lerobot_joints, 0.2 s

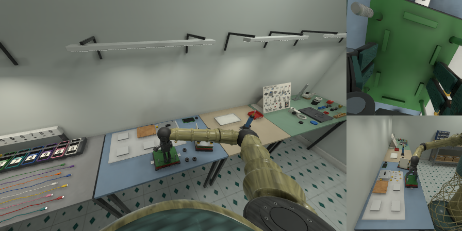R joints 56 45 104 117 64 90 -19, 600 -128 58, 0 0 -100, 100 -3 0, 89. Torso joints 720. Base. Camera 131 -28 829, 73 -25 -64, -32 -95 0
{"j1.pos": 55.6, "j2.pos": 45.0, "j3.pos": 103.5, "j4.pos": 117.1, "j5.pos": 63.7, "j6.pos": 90.4, "j7.pos": -19.2, "grip.pos": 80, "t1.pos": 719.5, "forward.pos": 0.0, "left.pos": 0.0, "turn_left.pos": 0.0}

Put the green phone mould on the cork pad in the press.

{"j1.pos": 55.6, "j2.pos": 44.9, "j3.pos": 103.4, "j4.pos": 117.0, "j5.pos": 63.6, "j6.pos": 90.5, "j7.pos": -19.2, "grip.pos": 85, "t1.pos": 719.4, "forward.pos": -0.1, "left.pos": 0.0, "turn_left.pos": 0.0}
